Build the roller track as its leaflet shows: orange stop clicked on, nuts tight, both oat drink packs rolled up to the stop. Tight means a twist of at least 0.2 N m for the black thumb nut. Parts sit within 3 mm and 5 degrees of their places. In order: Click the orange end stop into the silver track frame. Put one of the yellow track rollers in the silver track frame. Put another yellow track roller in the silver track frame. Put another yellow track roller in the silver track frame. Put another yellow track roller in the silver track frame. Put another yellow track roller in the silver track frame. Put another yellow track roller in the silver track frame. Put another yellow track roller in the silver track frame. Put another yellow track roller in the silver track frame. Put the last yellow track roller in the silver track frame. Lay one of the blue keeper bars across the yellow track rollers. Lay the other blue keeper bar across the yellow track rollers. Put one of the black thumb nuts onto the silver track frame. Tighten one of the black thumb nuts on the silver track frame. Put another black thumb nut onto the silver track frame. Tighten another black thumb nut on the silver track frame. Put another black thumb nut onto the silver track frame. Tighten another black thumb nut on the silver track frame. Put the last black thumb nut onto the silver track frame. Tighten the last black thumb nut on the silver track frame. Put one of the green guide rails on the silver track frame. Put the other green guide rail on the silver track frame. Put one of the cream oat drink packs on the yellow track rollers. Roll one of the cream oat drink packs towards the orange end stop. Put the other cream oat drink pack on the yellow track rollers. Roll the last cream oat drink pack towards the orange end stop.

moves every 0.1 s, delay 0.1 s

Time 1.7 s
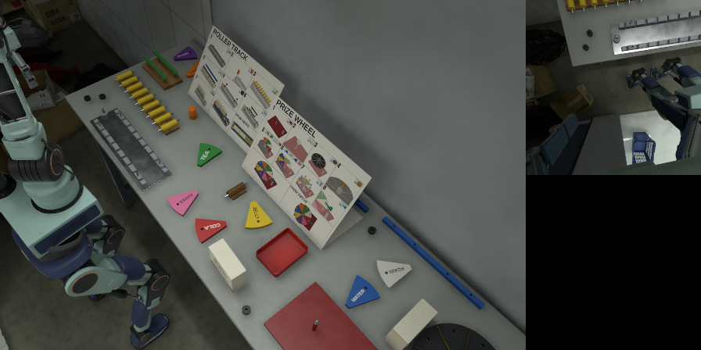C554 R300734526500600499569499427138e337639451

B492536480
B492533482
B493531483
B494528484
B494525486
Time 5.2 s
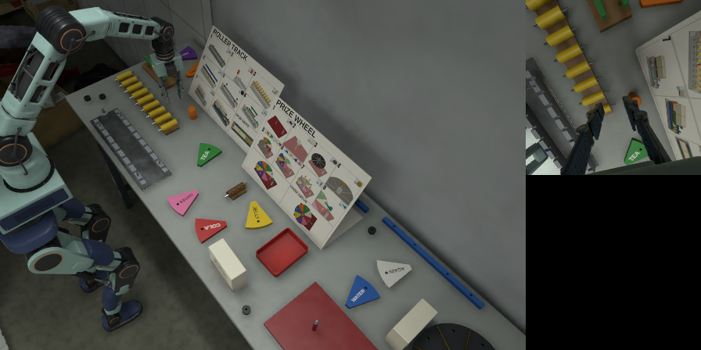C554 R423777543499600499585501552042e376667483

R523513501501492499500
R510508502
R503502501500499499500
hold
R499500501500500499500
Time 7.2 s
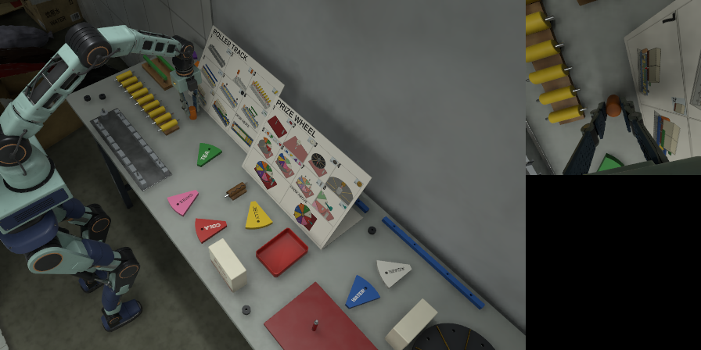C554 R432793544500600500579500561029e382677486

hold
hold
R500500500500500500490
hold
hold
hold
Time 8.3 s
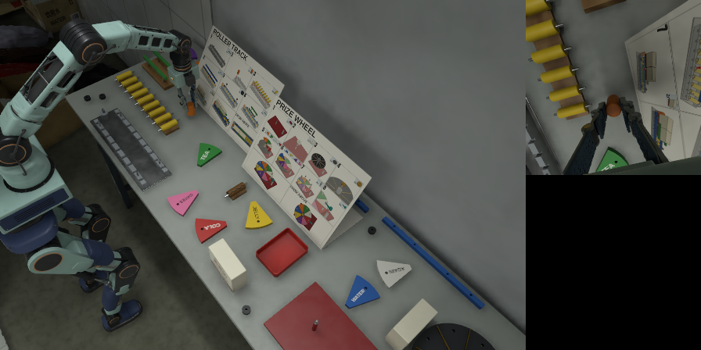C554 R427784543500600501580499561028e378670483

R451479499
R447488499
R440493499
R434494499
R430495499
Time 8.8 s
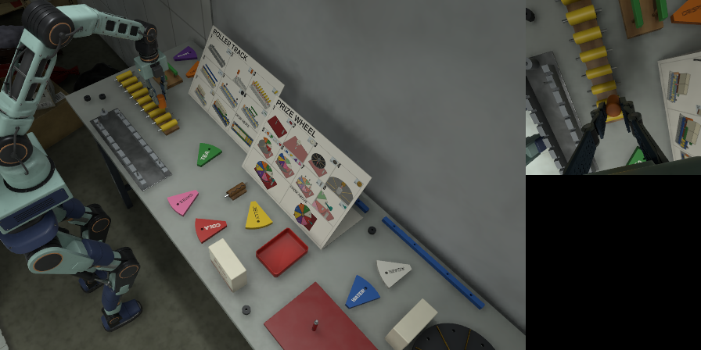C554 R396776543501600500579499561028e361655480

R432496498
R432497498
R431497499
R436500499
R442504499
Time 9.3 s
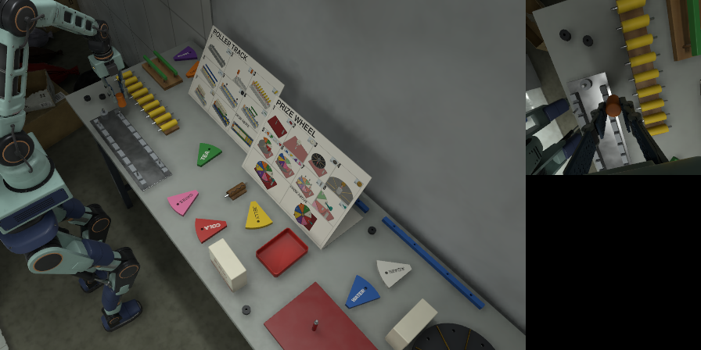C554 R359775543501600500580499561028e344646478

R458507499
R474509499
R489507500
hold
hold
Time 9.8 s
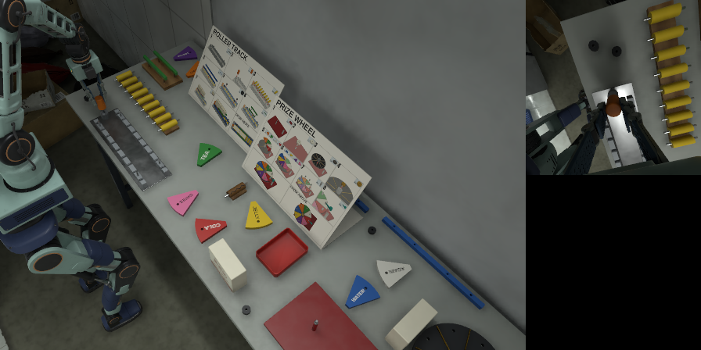C554 R346778543500600500579500561028e340646480

hold
R500505500
R500510500
R500514500
R500514500
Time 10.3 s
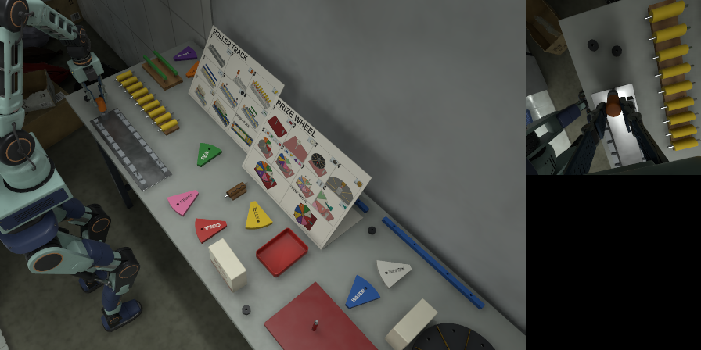C554 R346781543500600500579500561028e341647482

R500513500
R500510500
R500509500
R501510500
R501511500
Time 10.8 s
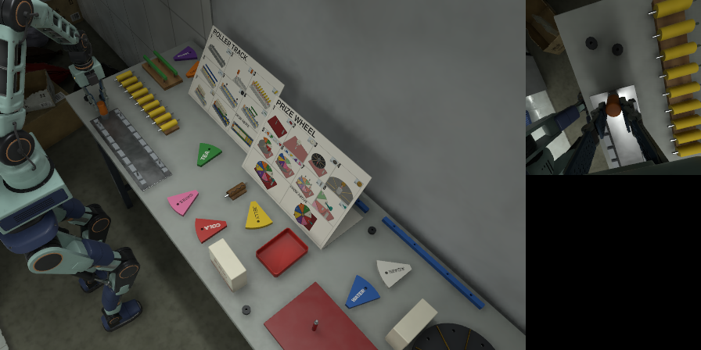C554 R346785543500600500579500561028e342649485

R501510500
R501507500
R501503500
R501499500
R501496500
R501495500
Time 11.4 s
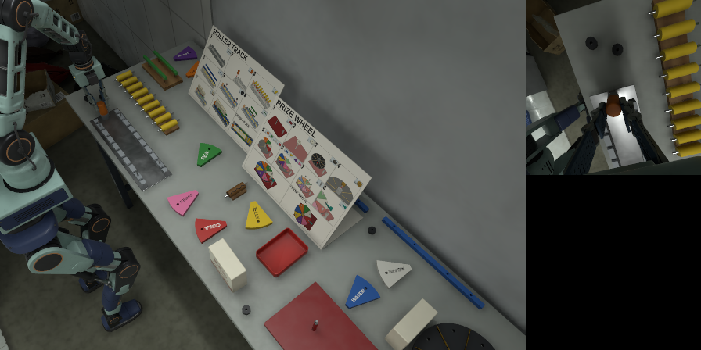C554 R346785543500600500579500561028e342649484

hold
hold
R501495500500500500514
hold
hold
hold
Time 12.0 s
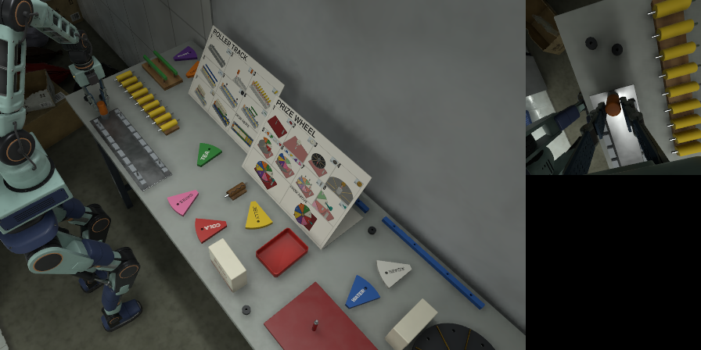C554 R346784543500600500580500561041e342648483

hold
hold
hold
hold
R500490500
R501481501
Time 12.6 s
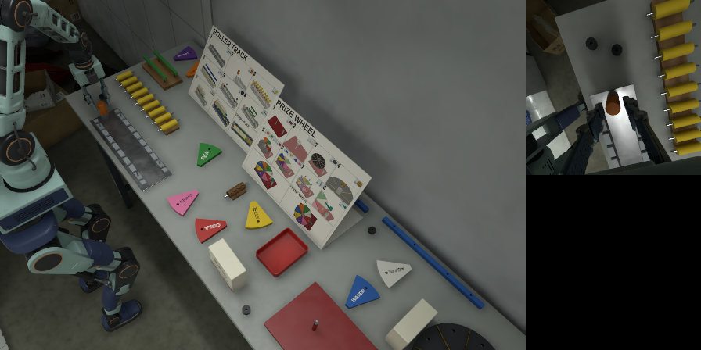C554 R346782543500600500579500561042e342648482

R509482505
R519490511500500500534
R531497519
R540501525
R546507528
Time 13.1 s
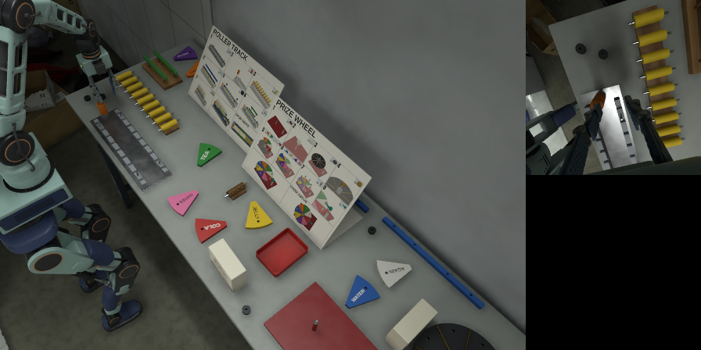C554 R359777550500600500579500561062e347650484

R547513528
R545516527
R540516524
R529516517501499499500
R517514511
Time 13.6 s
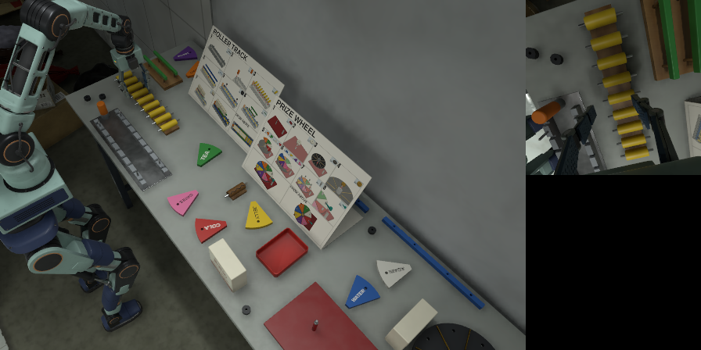C554 R381785563499600499579501561076e360663495

R506508505
hold
hold
R500500500
R500502500
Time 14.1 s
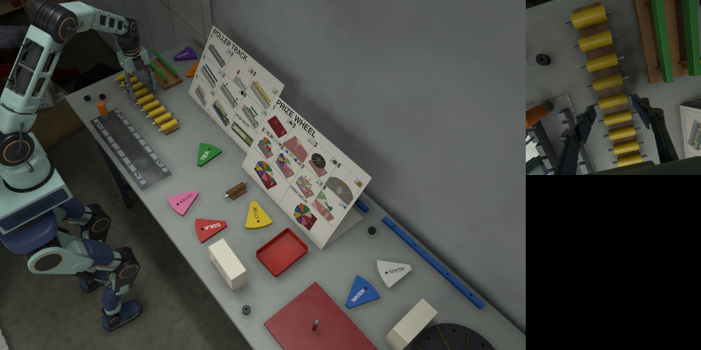C554 R383787564500600500579500562076e361665496

R500507499
R500513498
R500515499
R499514500
R499507500
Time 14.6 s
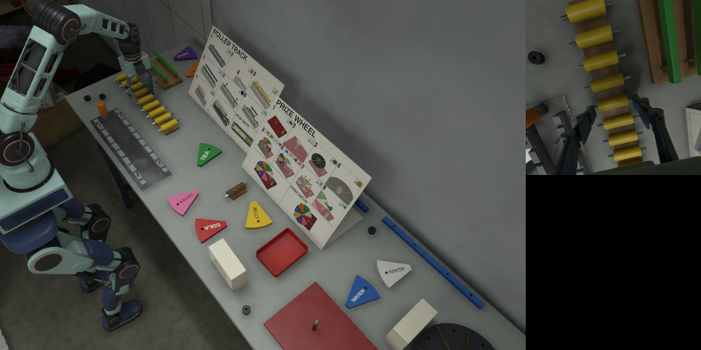C554 R382793564500600500579500562076e362667498

R500502500
hold
R500500500500501500481
hold
R500500500
hold
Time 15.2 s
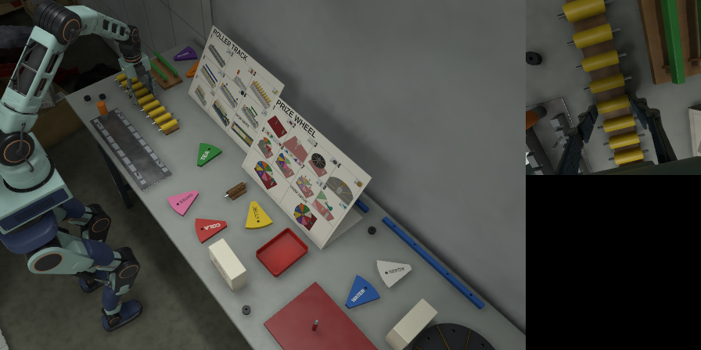C554 R382794564500600500579500561066e362668498

hold
hold
R500500500500500500490
hold
hold
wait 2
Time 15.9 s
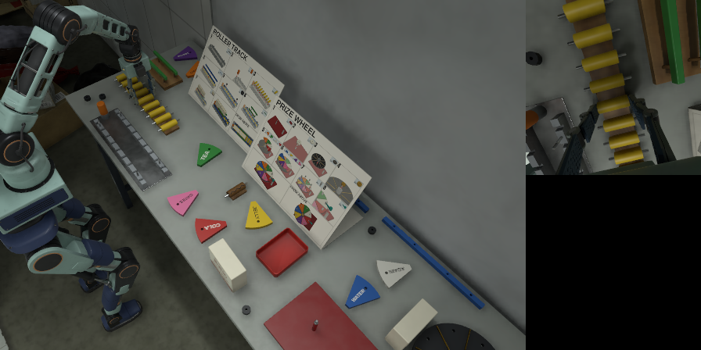C554 R382794564500600500579500561065e362668498

hold
hold
R499488499
R497477497
R487472487
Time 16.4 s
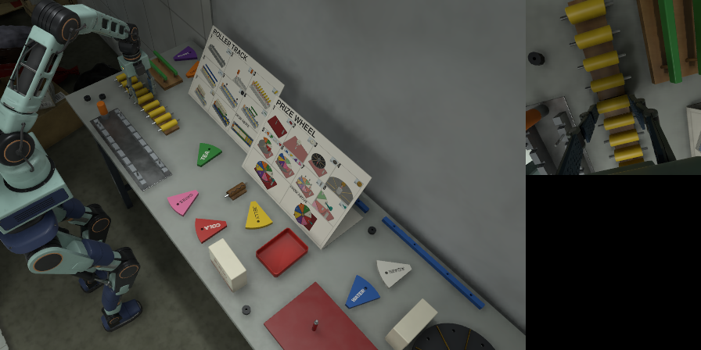C554 R382789563500600500579500561065e361665496

R476474477
R467473468
R461474462
R458477460
R460482461
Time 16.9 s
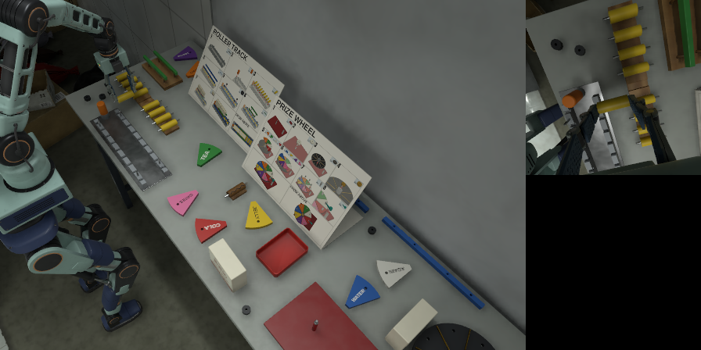C554 R364775546501600501579499561065e347648480

R467493467
R475505475
R485519487
R494526496
R498528499
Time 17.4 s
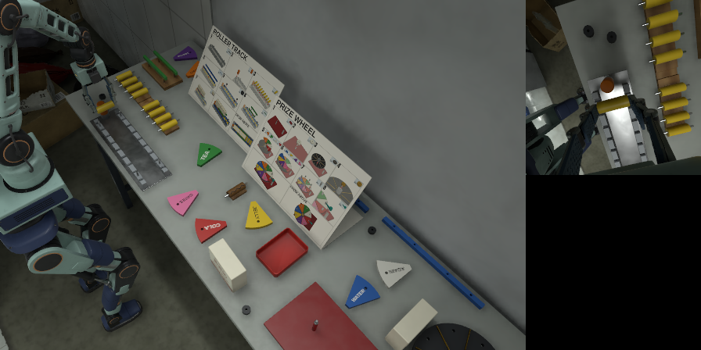C554 R352779536500600500579500561065e342645476

R500524499
R500514500
hold
hold
hold
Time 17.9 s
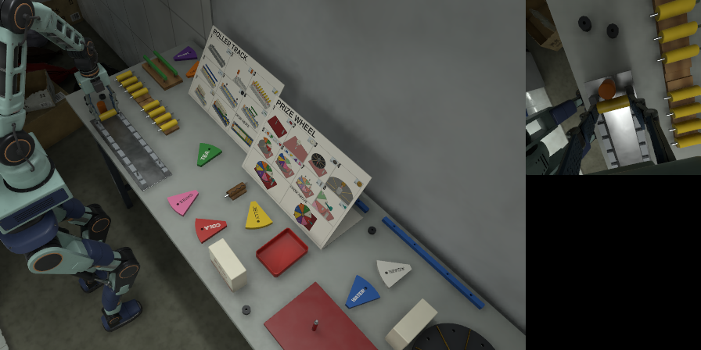C554 R352786535500600500579500561065e344647480

R500505499
R500510499500501500500
R500512500
R500509500
R500505500
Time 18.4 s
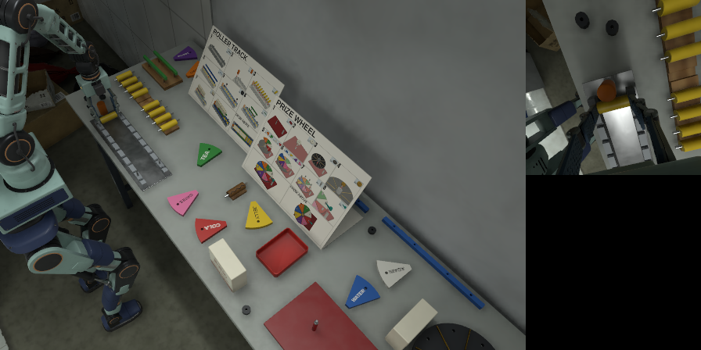C554 R352791535500600500580500560065e345649483

hold
hold
hold
R500500500500500500510
R500500500500500500507
hold
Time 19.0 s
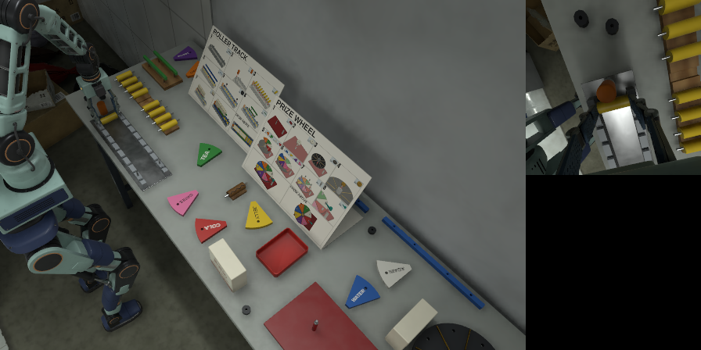C554 R352791535500600500580500560075e345649483

hold
hold
hold
R500488500
R500475502500501500500
R500468509500506500500
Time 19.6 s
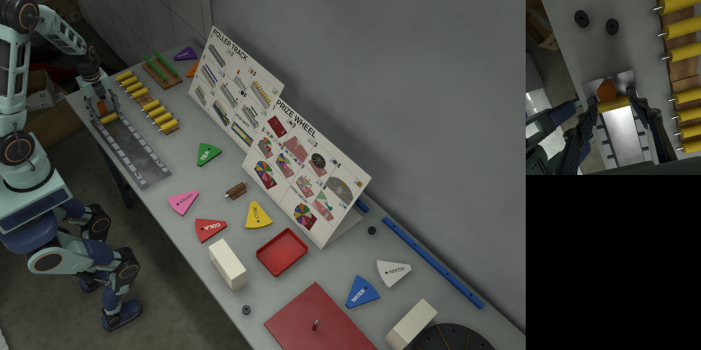C554 R352788535500600500580500560072e344647480

R501470518500513500460
R501480532500522500460
R501491543500530500460
R502502552500535501465
R502507556500538501500
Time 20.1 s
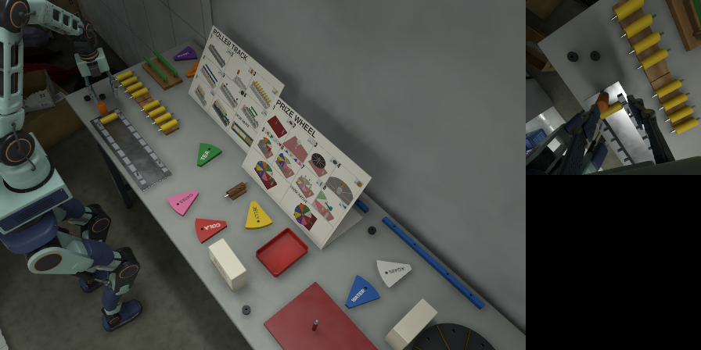C554 R353777551500600500597500526046e342650487

R502509557501540500500
R501510558501541499500
R502510558501541499500
R502510558501540500500
R502509552502536500500
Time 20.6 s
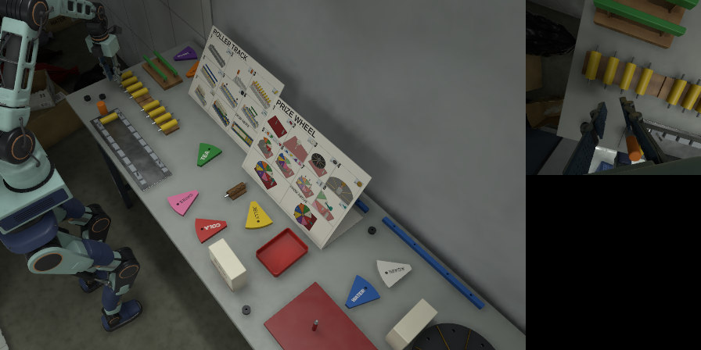C554 R354782582500600499588500453030e340668510

R502509543502530499500
R501509530501521499500
R501510518501512500500
R501506507
hold
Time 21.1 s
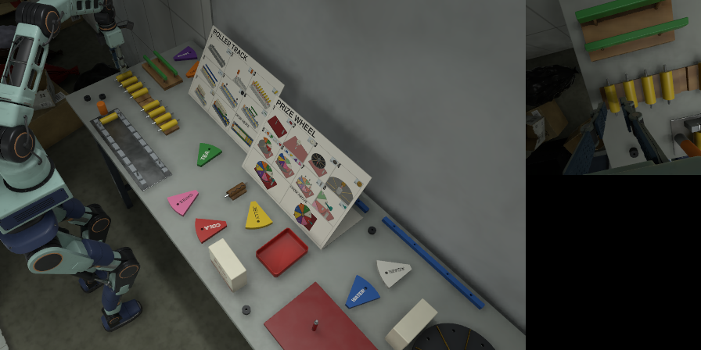C554 R355787599500600499562499421030e338681520

R500500500501500500500
hold
R500502500
R501509499
R501518498
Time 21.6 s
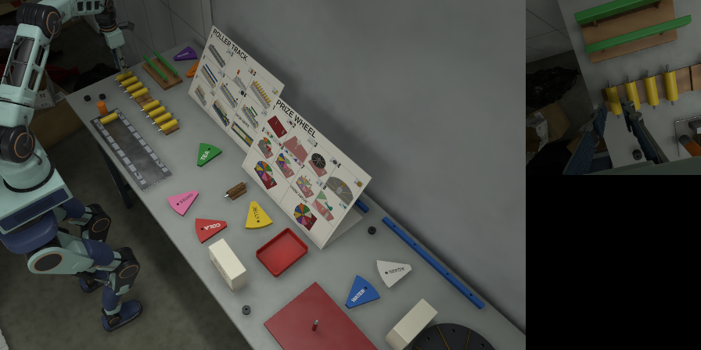C554 R355788599500600500562500421030e338681520

R501522498
R500520499
R500512500
hold
hold
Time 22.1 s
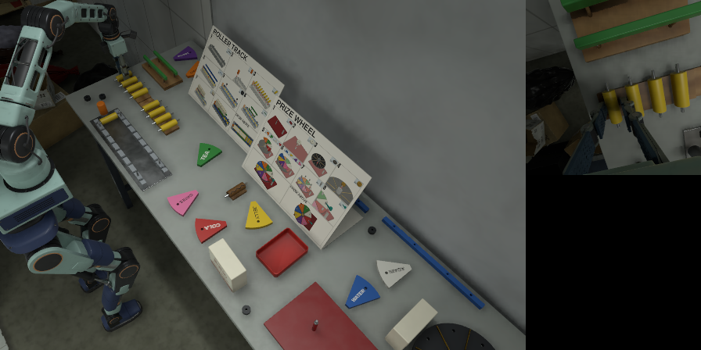C554 R355797599500600500562500421030e339685522

R500500500500500500486
hold
R500500500
hold
hold
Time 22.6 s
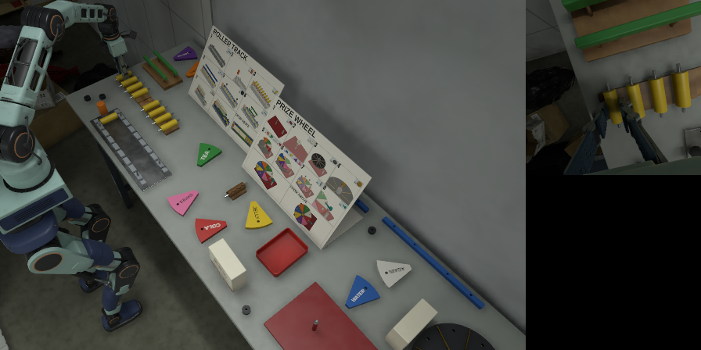C554 R355797599500600500562500421024e339685522

hold
R501500500500500500490
hold
hold
hold
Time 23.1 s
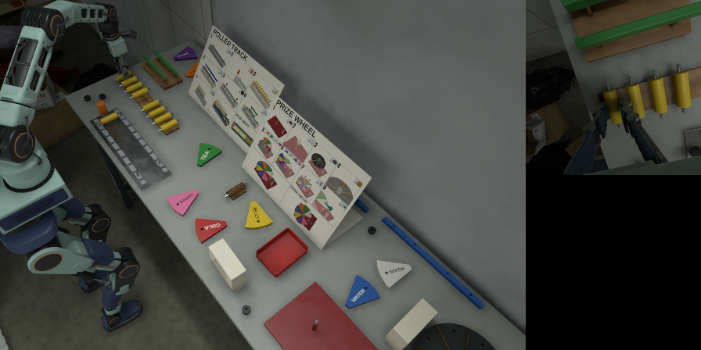C554 R355796599500600500562501421023e339685522

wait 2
R500488498
R501475493
R501470479
R502474463
R502477449
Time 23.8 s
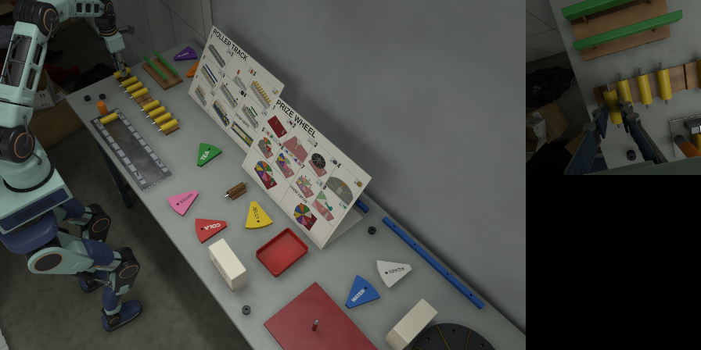C554 R356786590500600501562501421023e338672514

R503479440499501500500
R504482437
R504484437
R504486439
R503489439
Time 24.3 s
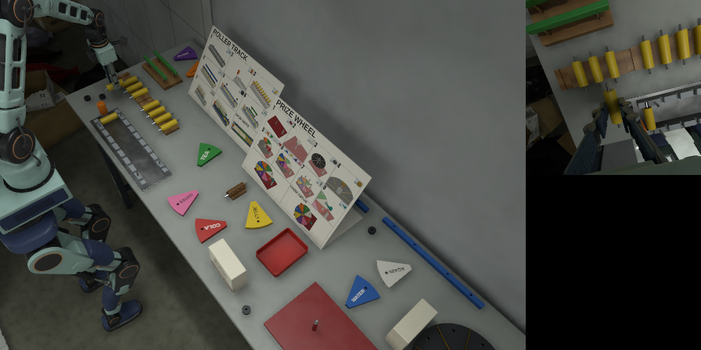C554 R357776557500600501561501421023e336650490

R504498439
R504508440
R503519450
R502525462
R502527480
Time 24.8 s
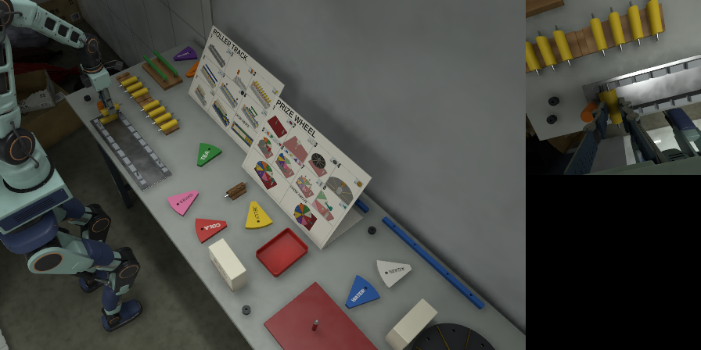C554 R359782529500600501561501421023e335644477

R501524493
R500516499
hold
hold
hold
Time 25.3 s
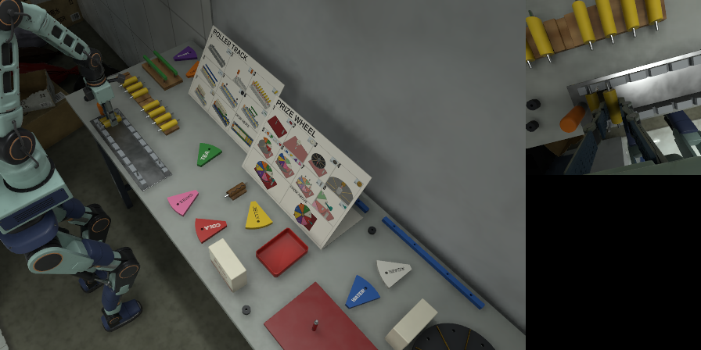C554 R359789527500600500561500421023e337646481

R500505500
R500511500
R500512500
R500509500
R500505500
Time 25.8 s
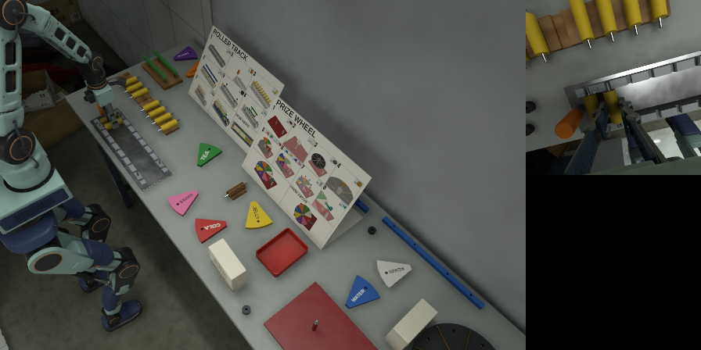C554 R359793527500600500561500421023e339648484

hold
hold
hold
R500500500500500500510
R500500500500500500507
hold
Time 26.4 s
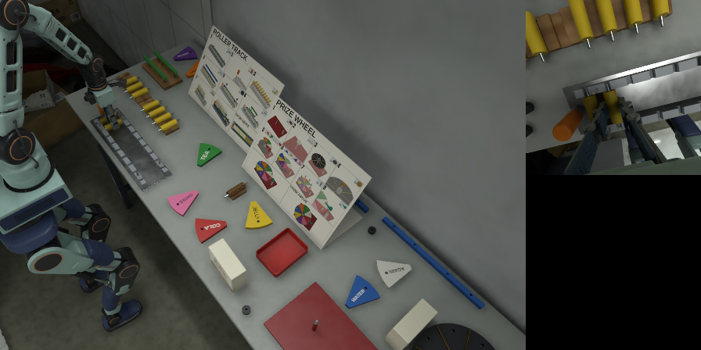C554 R359794527500600500561500421031e339648485

hold
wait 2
R500486501
R500472506
R501464519
R502466533
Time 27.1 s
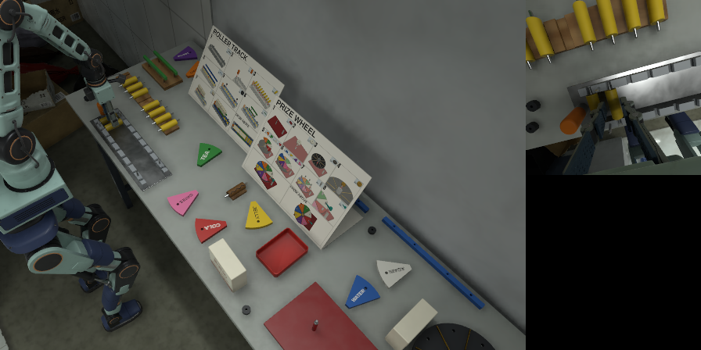C554 R359786529500600500561500421031e336645479

R502475538
R501488538
R502500548
R502508560
R503512566
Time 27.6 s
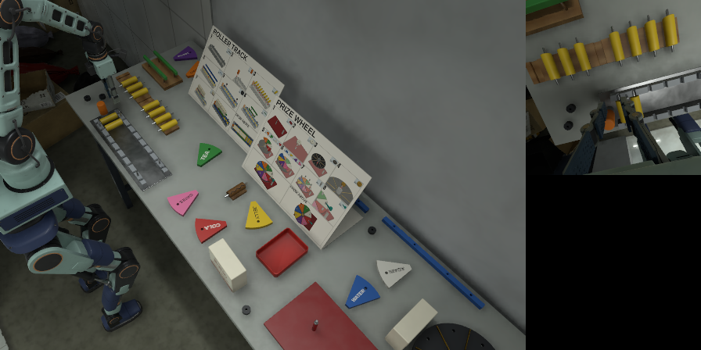C554 R360778552500600500561500421031e338652491

R503512568
R503512566
R502512561
R501512545
R501511527
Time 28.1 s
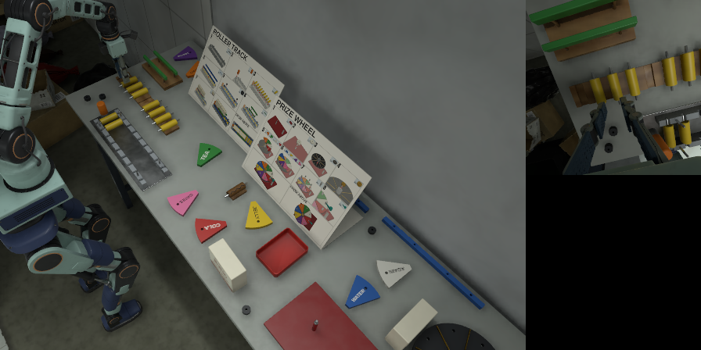C554 R362785585500600499561499421031e341672513

R501507512
hold
R500500500
hold
R500502500
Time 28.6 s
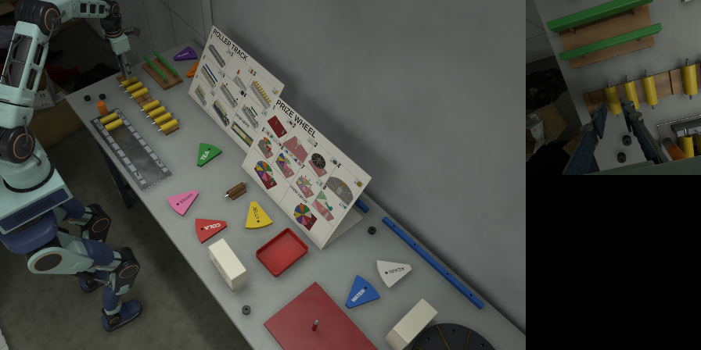C554 R362787590500600500561500421030e341675515

R500510500
R500519499
R500522499
R500520500
R500512500
